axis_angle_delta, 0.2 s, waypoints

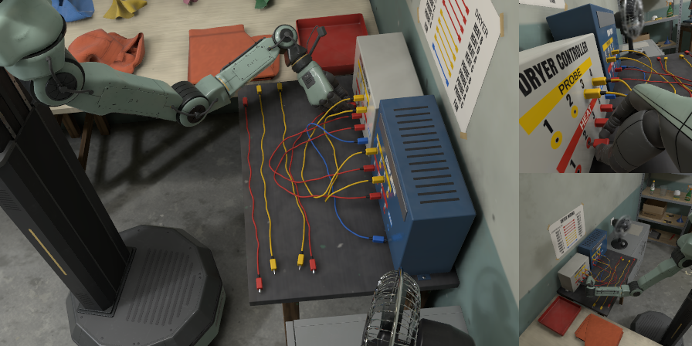R 699 364 48, 73 11 -68, 15 -99 0, 0, tips 18 43 148, 21 70 150, 8 54 75, -13 52 67. Base. Camera 713 -761 1222, -16 58 -80, 98 17 -7

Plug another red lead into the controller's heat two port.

position: 0.3 0.1 -0.1; rotation: 0.37 -0.15 0.92 0.3; thumb: 0.4 2.3 -0.8; index: 0.5 -2.5 -1.0; middle: 0.0 0.0 0.0; ring: 0.0 0.0 0.0
base: 0.0 0.0 0.0
